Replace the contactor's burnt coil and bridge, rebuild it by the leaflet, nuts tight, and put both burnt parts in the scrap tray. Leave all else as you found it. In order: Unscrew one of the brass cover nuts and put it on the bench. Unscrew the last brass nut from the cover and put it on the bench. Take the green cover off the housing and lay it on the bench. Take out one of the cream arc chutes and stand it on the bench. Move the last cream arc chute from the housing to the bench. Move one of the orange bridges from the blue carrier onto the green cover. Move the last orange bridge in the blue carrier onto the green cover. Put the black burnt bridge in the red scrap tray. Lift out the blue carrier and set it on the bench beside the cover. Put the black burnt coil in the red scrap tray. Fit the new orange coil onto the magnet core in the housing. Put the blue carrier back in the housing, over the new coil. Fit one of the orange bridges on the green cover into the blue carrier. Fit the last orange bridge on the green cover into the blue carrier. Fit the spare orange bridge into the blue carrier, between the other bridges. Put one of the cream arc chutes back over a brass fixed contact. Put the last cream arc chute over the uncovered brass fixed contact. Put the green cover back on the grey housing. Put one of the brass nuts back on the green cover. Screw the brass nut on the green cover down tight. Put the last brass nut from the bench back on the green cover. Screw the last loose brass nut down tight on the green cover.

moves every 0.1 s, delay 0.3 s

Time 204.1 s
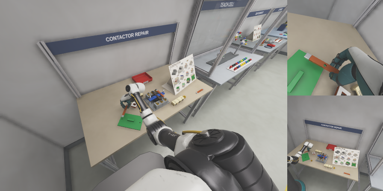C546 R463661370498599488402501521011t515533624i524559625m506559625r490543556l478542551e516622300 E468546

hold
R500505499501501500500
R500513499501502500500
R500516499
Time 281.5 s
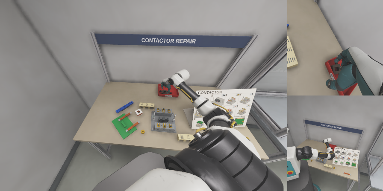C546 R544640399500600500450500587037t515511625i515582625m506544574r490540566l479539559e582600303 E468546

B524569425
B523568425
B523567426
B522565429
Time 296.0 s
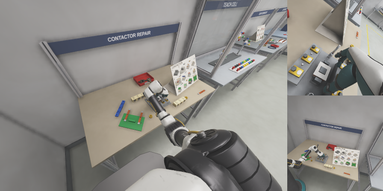C546 R536655395494599509583500556083t515493624i521602625m505580623r490541566l478539559e540624300 E468546

R500496499t500511502i501497500m500495500
R500485499t500512501i500488500m500489499
R499473499t500514501i500490500
R493464498t500511500i500494499m500489500
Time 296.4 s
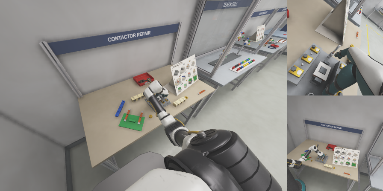C546 R536655395494599509583500556096t515488623i523604625m506606626r490541566l478539559e540624300 E468546

R488464496t500512500i500492499m500488500
R485473496500495500500t500511500i500489500m500488500
R485484496500490499500t500511500i500489500m500488500
R485494496500485499500t500509500i500488500m500488500
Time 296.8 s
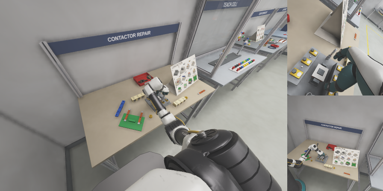C546 R535647395494599509583500556074t515503625i523592626m506594625r490541566l478539559e540623302 E468546

R484496495500482499500t500505499i500497499m500497499r500500499
R480497495500480499500t500501500i500496500m500496500r500499500
R476497494500479499500t500502500i500497500m500498500
R473498494500479499500t501514498i500491499m500491499r500500498l501500498
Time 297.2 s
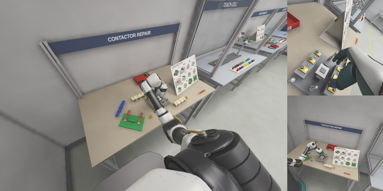C546 R529640393494599509576499565046t515517625i523578626m506577625r490541566l478539559e537623302 E468546

R472499493501480499500t500506499i500497499m500498499r500501500l501500500
R472499494501480499500t500498500i500501500m500501500
R473498494501480499500r500500501
R473498494500480499500
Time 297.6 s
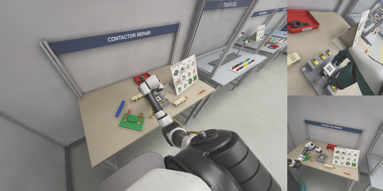C546 R520640392493600506554499584035t515522624i523572625m506572625r490540565l478539559e536625299 E468546

R473498493500480499500
R473498493500480499500
R473498493500480499500
R473498494501480500500
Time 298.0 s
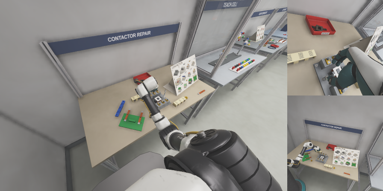C546 R510640390493600505529497596037t515521624i523573625m506573625r490540566l479539559e532627296 E468546

R472498494501479500500
R472498494500479499500
R473498494500480499500
R473498493500480499500
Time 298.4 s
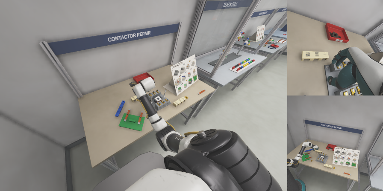C546 R499640388494600503501497600037t515521624i523573625m506573625r490540566l479539559e528627294 E468546

R473499493501480499500
R473498493501480499500
R473498493500480499500
R473498494500480499500
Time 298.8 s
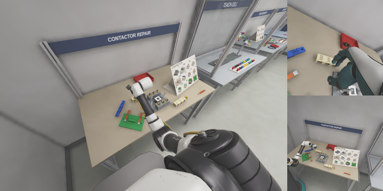C546 R488640386495600502473497596037t515521624i523573625m506573625r490540566l479539559e523627295 E468546

R473498494500480500500
R472499493500480500500
R473498493501480499500
R473498493501480499500
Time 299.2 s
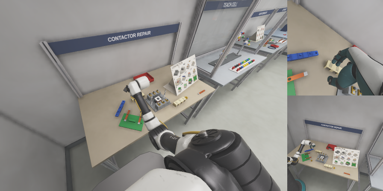C546 R477640384496600501447497585037t515521624i523573625m506573625r490540566l479539559e518625296 E468546

R473498494500480499500
R473498494500480499500
R473498493500480499500
R476499493500480499500
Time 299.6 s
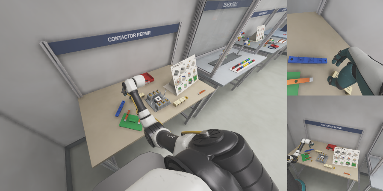C546 R467640381497600500426498567037t515521624i523573625m506573625r490540566l479539559e512622298 E468546

R480500494500480499500
R483502495501482500500
R485505496501485500500
R485515496500491500500
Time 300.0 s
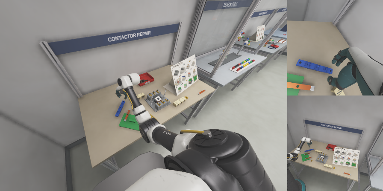C546 R456640379499600499410499544037t515521624i523573625m506573625r490540566l479539559e506618302 E468546

R486526496500496500500
R491536496
R496539498
R499535498
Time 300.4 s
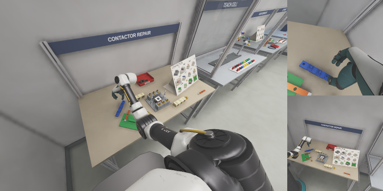C546 R450643378500600500403500524037t515521624i523573625m506573625r490540566l479539559e503614304 E468546

R500527499
R500515499
hold
hold
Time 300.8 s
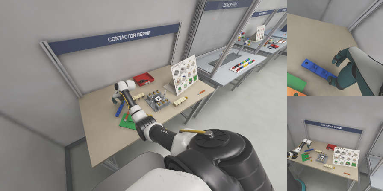C546 R448658378500600499403500523037t515521624i523573625m506573625r490540566l479539559e503615303 E468546

hold
hold
R500507498
R500516498
R500521498
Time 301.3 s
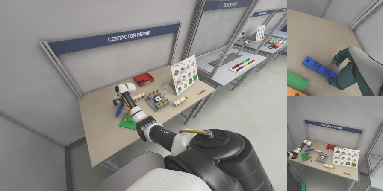C546 R448663378500600500403500523037t515521624i523573625m506573625r490540566l479539559e503616302 E468546

R499518499
R499514498
R500510498
hold
